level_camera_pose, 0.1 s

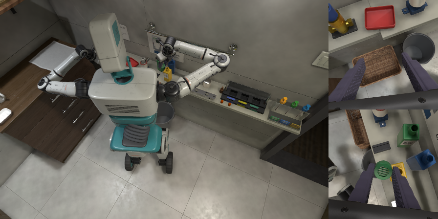R -69 921 941, -23 93 30, 79 0 61, 36. L -473 963 1018, 34 85 40, 76 1 -65, 75. Base. Camera 1111, -5 85 53, 100 6 0
R483730485477593530579500561036 L382741504534585540576501435075 B500500500

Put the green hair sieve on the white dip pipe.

R481731486477593529579500561030
